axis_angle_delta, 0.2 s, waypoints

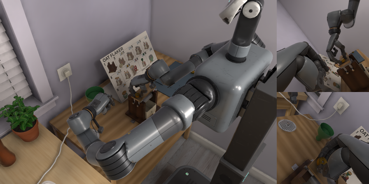R 454 67 190, 0 1 -100, 92 38 0, 16, tips 15 31 123, 25 64 124, 6 64 124, -14 43 56. L 459 240 245, 16 -65 -74, -18 72 -67, 0, tips 23 -44 80, 24 -48 124, 6 -44 75, -13 -40 67. Base. Camera -179 725 1090, 50 -52 -69, -72 -69 0

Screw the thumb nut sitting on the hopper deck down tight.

right position: 0.2 0.0 0.1; rotation: 0.00 0.00 -1.00 3.5; gripper: 0.2; thumb: 1.1 4.7 -2.9; index: -0.2 -2.3 -1.0; middle: 0.0 -2.5 -1.3; ring: 0.0 0.0 0.0
left position: 0.0 0.0 0.0; thumb: 0.0 -0.1 0.0; index: 0.0 0.1 0.0; middle: 0.0 0.1 0.0; ring: 0.0 0.1 -0.1
base: 0.0 0.0 0.0
